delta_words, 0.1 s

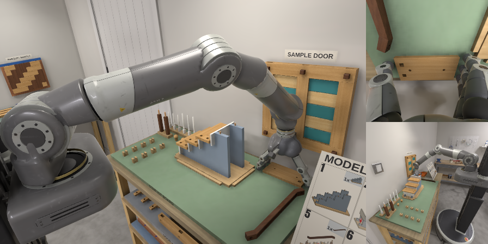R 330 607 795, 6 100 7, -63 -2 78, 152, tips 0 -96 174, 30 94 177, 0 93 177, -30 93 176. Base. Camera 647, -4 41 91, 99 11 0

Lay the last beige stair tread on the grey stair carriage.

R left 1 down 2 tipaway 0t500500500i500500500m500500500r500501500 B500500500
